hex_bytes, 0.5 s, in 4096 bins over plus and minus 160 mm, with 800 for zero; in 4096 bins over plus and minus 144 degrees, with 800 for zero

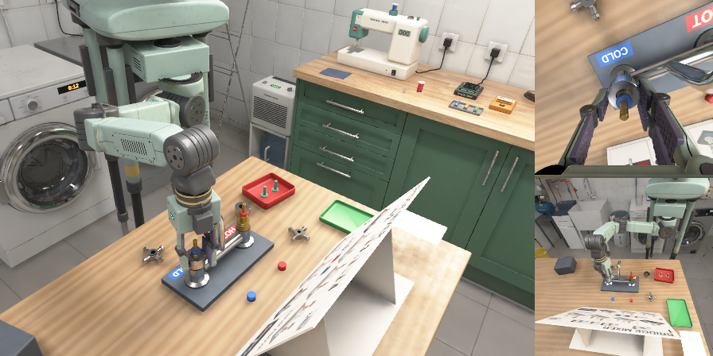R -105 594 582, 0 100 -1, 85 1 52, 39. Base. Camera 681, 3 56 83, 100 -6 0

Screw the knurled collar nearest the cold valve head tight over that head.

80A7D5805802800985B94800800800
